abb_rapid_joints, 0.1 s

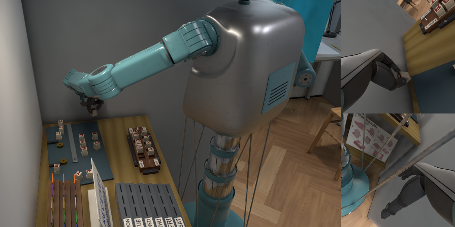R joints -32 29 -29 121 5 -49 -2, 161 -151 -5, -11 -10 -99, 76 63 -15, 96, tips 15 -12 123, 21 106 124, 4 106 125. L joints 49 46 -64 61 109 -55 -106, 507 308 85, 29 0 -96, 4 100 1, 6, tips 15 -32 124, 16 -61 125, 7 -44 70. Torso joints 431. Base. Camera -578 987 869, 57 -63 -53, -71 -70 7
T_ROB_R: MoveAbsJ [-31.7,28.6,-28.8,120.6,4.9,-48.7,-1.6], vmax, fine, tool0;
T_ROB_R: g_MoveTo 96.0;
T_ROB_R: Set_thumb [15.0,-12.0,123.1];
T_ROB_R: Set_index [21.2,105.6,124.2];
T_ROB_R: Set_middle [4.0,106.3,125.3];
T_ROB_L: MoveAbsJ [49.0,46.1,-63.6,61.2,109.2,-54.8,-106.1], vmax, fine, tool0;
T_ROB_L: g_MoveTo 5.6;
T_ROB_L: Set_thumb [15.4,-31.9,123.8];
T_ROB_L: Set_index [15.8,-61.4,125.1];
T_ROB_L: Set_middle [6.6,-43.7,69.8];
Set_torso [431.2];
Set_base [0.0,0.0,0.0];

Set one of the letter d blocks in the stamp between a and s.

T_ROB_R: MoveAbsJ [-31.7,28.6,-28.8,120.5,4.9,-48.6,-1.6], vmax, fine, tool0;
T_ROB_L: MoveAbsJ [45.5,55.1,-68.3,78.8,103.5,-38.9,-85.4], vmax, fine, tool0;
T_ROB_L: g_MoveTo 0.0;
T_ROB_L: Set_thumb [16.5,-46.9,119.8];
T_ROB_L: Set_index [17.8,-47.4,120.4];
T_ROB_L: Set_middle [6.6,-43.7,66.8];
Set_base [-0.3,0.0,0.0];
